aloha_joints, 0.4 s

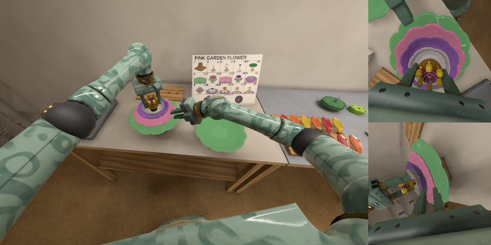R joints 55 38 -63 105 71 -45 103, 534 -36 147, 46 71 -52, -29 -43 -85, 18. L joints 81 0 -57 44 100 -125 -81, 607 64 167, 0 -1 -100, -32 95 -1, 57. Torso joints 367. Base. Camera 133 -13 550, 65 -11 -76, -16 -99 0
[1.422, -0.005, -0.990, 0.762, 1.747, -2.188, -1.413, 0.52, 0.954, 0.664, -1.096, 1.835, 1.234, -0.783, 1.798, 0.16, 0.367, 0.000, 0.000, 0.000]

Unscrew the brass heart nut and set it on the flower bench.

[1.450, 0.014, -1.079, 0.763, 1.806, -2.132, -0.434, 0.44, 0.955, 0.664, -1.096, 1.835, 1.234, -0.784, 1.798, 0.16, 0.367, 0.000, 0.000, 0.000]
